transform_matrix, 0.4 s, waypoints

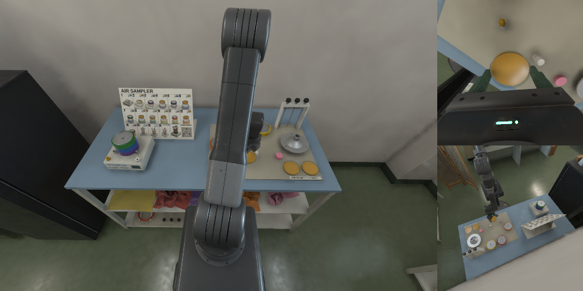R 457 -137 866, 0 -1 -100, 73 -68 0, 86. Base. Head 1 49. Camera -90 1 1571, 65 1 -76, 2 -100 0
matrix: 0.684 0.729 -0.002 0.457 0.729 -0.684 -0.006 -0.137 -0.006 0.002 -1.000 0.866; gripper: 0.086
base: 0.000 0.000 0.000
head: 0.018 0.859

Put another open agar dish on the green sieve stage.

matrix: 0.661 0.750 0.001 0.471 0.750 -0.661 -0.001 0.012 0.000 0.002 -1.000 0.891; gripper: 0.081
head: 0.016 0.859
